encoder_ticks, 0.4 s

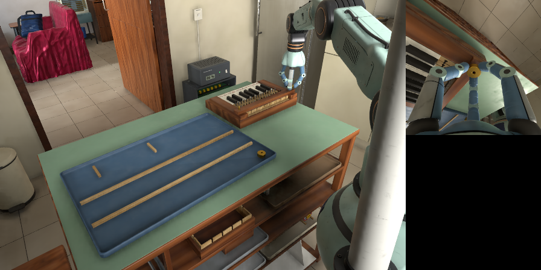R joints 34 66 39 3 70 140, 569 -392 907, 0 0 -100, -100 -8 0, 22, tips 0 -18 146, 17 10 146, -16 10 146. Torso joints 305. Base. Camera -159 542 1415, 70 -46 -55, -57 -82 -5
2435,2801,2490,2088,2850,3642,22,0,-18,146,17,10,146,-16,10,146,305,0,0,2048

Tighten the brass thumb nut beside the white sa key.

2436,2798,2494,2089,2847,3967,7,0,-5,140,1,1,139,-1,0,137,305,0,0,2048
